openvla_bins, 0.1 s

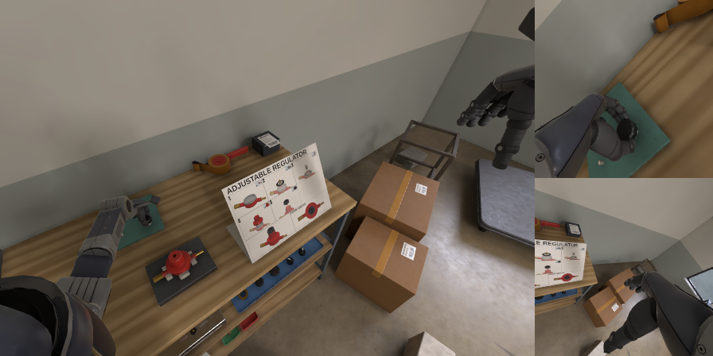R 344 -65 358, 0 72 70, 21 -68 70, 96, tips 15 -12 123, 21 106 124, 4 106 125, -13 107 122, -28 104 102. L -485 164 890, 0 72 70, 41 64 -66, 35, tips 16 -22 124, 23 -72 125, 6 -73 125, -10 -40 64, -21 -39 57. Base. Head 12 44. Camera 780, 0 -72 -70

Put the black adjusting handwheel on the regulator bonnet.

128 128 128 128 128 128 255 128 128 128 128 128 128 128 128 128 128 128 128 128 128 128 128 126 126 128 128 128 52 128 127 127 128 128 128 128 130 127 128 128 126 128 127 126 128 128 128 128 128
